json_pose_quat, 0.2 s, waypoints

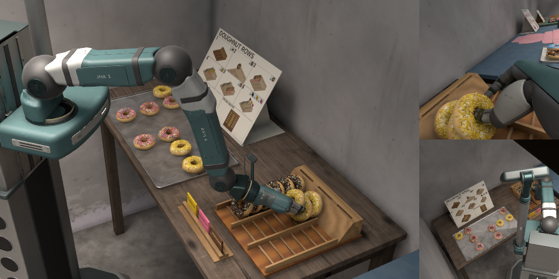R 727 134 872, 54 61 -58, 80 -60 11, 13, tips 15 27 124, 15 65 125, 7 44 66. Base. Camera 836 -1047 1903, -25 78 -57, 95 31 1
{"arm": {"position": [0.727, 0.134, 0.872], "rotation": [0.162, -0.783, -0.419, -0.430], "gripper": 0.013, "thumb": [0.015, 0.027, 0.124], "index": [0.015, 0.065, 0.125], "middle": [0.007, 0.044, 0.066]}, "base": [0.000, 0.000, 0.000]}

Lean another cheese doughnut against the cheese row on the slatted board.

{"arm": {"position": [0.727, 0.133, 0.872], "rotation": [0.160, -0.784, -0.419, -0.429], "gripper": 0.000, "thumb": [0.015, 0.032, 0.123], "index": [0.015, 0.061, 0.124], "middle": [0.007, 0.044, 0.067]}, "base": [0.000, 0.000, 0.001]}
